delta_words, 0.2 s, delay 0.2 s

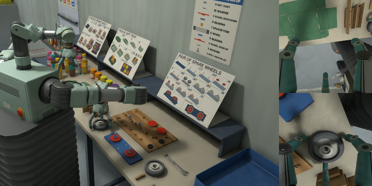R -196 907 1335, 0 100 0, -89 1 45, 113, tips 0 -65 147, 56 32 147, -56 32 147. L -422 674 1599, 0 100 0, 84 0 -54, 142, tips 0 82 147, 71 -41 147, -71 -41 147. Base. Camera 923, 2 46 89, 100 -4 0

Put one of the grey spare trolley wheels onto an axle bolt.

R left 1 down 1 tipleft 1 close 6t500506500i496498500m504498500 L right 0 B500500500
